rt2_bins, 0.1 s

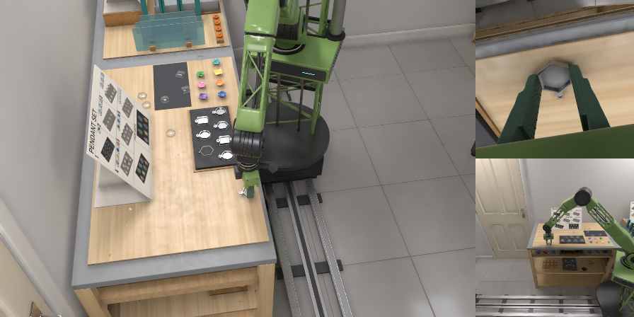R 887 112 15, 0 0 -100, 85 53 0, 37. Base. Camera 1859 461 1359, -61 -24 -75, -34 94 -3

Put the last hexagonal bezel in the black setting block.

0 128 127 134 128 128 128 171 128 128 128
